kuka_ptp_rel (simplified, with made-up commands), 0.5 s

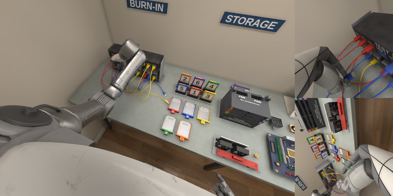R joints -62 17 4 143 95 -39 74, 230 -224 199, 62 71 31, 49 -4 -87, 9, tips 16 33 135, 16 68 135, 7 47 80, -11 44 71. L joints 33 19 -6 77 -17 -107 88, 662 448 164, 4 2 -100, -3 -100 -2, 2, tips 17 -38 134, 17 -64 135, 7 -49 68, -11 -46 60. Torso joints 903. Base. Head 22 55. Camera 120 28 747, 53 22 -82, 38 -93 0

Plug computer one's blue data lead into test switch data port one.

L: PTP_REL {A1 2.58, A2 0.05, A3 -0.17, A4 -5.15, A5 0.55, A6 1.39, A7 0.63}
L: GRIP(0.0)
